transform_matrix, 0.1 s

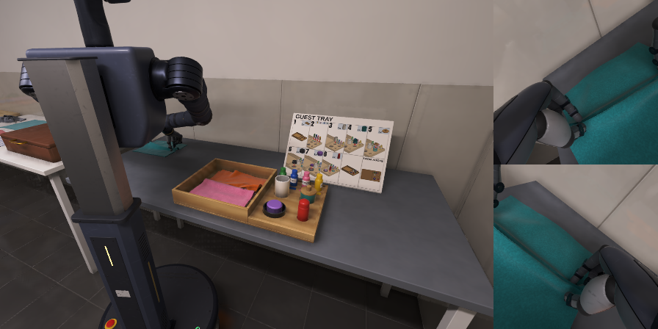R 623 76 18, 4 13 -99, 97 -22 2, 7, tips 15 30 124, 15 60 126, 7 43 74, -10 40 66, -21 39 60. L 685 246 42, -5 -13 -99, -91 42 -1, 0, tips 16 -37 124, 16 -54 124, 6 -45 63, -10 -43 56, -22 -42 51. Base. Camera -667 -462 534, 90 6 -43, 6 -100 -2
right matrix: 0.219 0.975 0.045 0.623 0.966 -0.223 0.128 0.076 0.135 0.015 -0.991 0.018; gripper: 0.007; thumb: 0.015 0.030 0.124; index: 0.015 0.060 0.126; middle: 0.007 0.043 0.074; ring: -0.010 0.040 0.066; little: -0.021 0.039 0.060
left matrix: -0.417 -0.908 -0.046 0.685 -0.898 0.419 -0.134 0.246 0.141 -0.014 -0.990 0.042; gripper: 0.000; thumb: 0.016 -0.037 0.124; index: 0.016 -0.054 0.124; middle: 0.006 -0.045 0.063; ring: -0.010 -0.043 0.056; little: -0.022 -0.042 0.051
base: 0.000 0.000 0.000

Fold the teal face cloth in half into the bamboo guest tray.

right matrix: 0.219 0.975 0.045 0.624 0.966 -0.223 0.128 0.076 0.135 0.016 -0.991 0.018; gripper: 0.000; thumb: 0.015 0.035 0.124; index: 0.016 0.054 0.126
left matrix: -0.417 -0.908 -0.047 0.685 -0.898 0.419 -0.133 0.246 0.141 -0.014 -0.990 0.042; thumb: 0.017 -0.053 0.118; index: 0.019 -0.041 0.119; little: -0.021 -0.042 0.051
